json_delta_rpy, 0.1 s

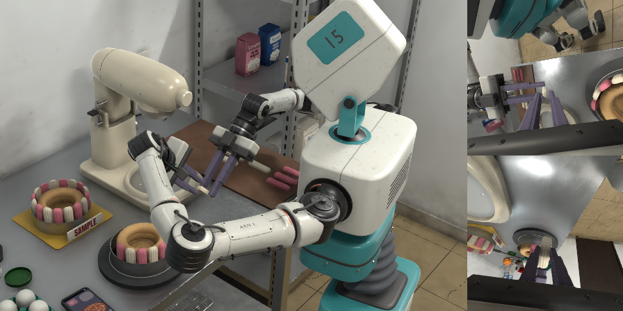R 401 99 134, 14 72 -68, -98 18 0, 24. L 410 150 176, -13 -65 -75, 11 74 -66, 20. Camera -344 1414 1204, 38 -75 -54, -88 -47 3

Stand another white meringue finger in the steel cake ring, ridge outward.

{"right": {"position": {"x": 0.4, "y": 5.6, "z": 4.6}, "rotation": {"roll": -0.2, "pitch": 0.2, "yaw": -0.1}}, "left": {"position": {"x": -0.5, "y": -0.9, "z": -0.3}}}
